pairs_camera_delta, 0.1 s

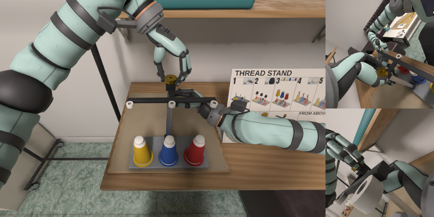R 25 -28 367, -100 1 -8, -7 -71 71, 11, tips 13 26 105, 18 49 105, 4 50 106. L 20 -74 318, 0 71 70, -96 -19 19, 23, tips 13 -21 104, 20 -57 105, 5 -57 105. Base. Head 0 31. Camera 1273, 0 -71 -71

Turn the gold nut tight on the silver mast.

R: position x=+1 y=+0 z=+0 rotation rx=+0.0 ry=-0.1 rz=-0.1 grip=-11 thumb thumb_x=+2 thumb_y=+18 thumb_z=-6 index index_x=-1 index_y=-11 index_z=-4 middle middle_x=+0 middle_y=-3 middle_z=-1 | L: position x=+1 y=-1 z=+0 rotation rx=+0.2 ry=+14.3 rz=+14.4 grip=-15 thumb thumb_x=+1 thumb_y=-18 thumb_z=-5 index index_x=-1 index_y=+10 index_z=-3 middle middle_x=+0 middle_y=+8 middle_z=-3 | base forward=+0 left=+0 turn_left=+0.0
